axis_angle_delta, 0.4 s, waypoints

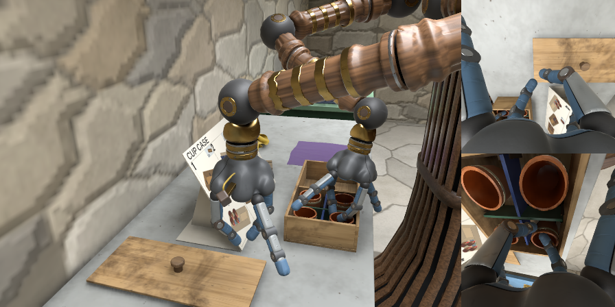R 295 273 69, 23 14 -96, -54 84 0, 13, tips 0 -16 179, 145 0 158, 0 16 179, -145 0 158. L 515 554 168, 0 0 -100, 81 59 0, 13, tips 0 16 179, 145 0 158, 0 -16 178, -145 0 158. Base. Camera 420 1217 624, 16 -91 -38, -99 -16 -3

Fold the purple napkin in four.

right position: 0.2 -0.7 3.8; rotation: -0.61 0.78 0.17 1.6; gripper: 1.3; thumb: 0.0 0.0 0.0; index: 0.0 0.0 0.0; middle: 0.0 0.0 0.0; ring: 0.0 0.0 0.1
left gripper: 1.3; thumb: 0.0 0.1 -0.1; index: 0.0 0.0 0.0; middle: 0.0 0.1 0.1; ring: 0.0 0.0 0.0
base: 0.0 0.0 0.0
